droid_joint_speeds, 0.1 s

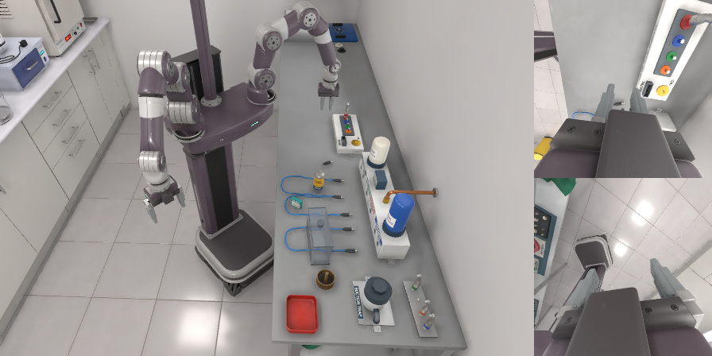R joints 44 14 24 104 0 38 -44, 318 -437 282, 0 0 -100, 0 -100 0, 94. L joints 69 12 42 101 -1 25 69, 178 495 206, -1 0 -100, 67 74 -1, 31. Torso joints 878. Base. Camera 1118 -672 1197, -54 45 -71, 65 76 -1

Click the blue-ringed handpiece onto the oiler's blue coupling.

[0.00, 0.02, 0.00, -0.01, 0.00, 0.01, 0.00, 0.00, -0.01, 0.00, 0.00, 0.00, -0.01, 0.00, 0.02, 0.67, 0.000, 0.008, -0.003, -0.02]
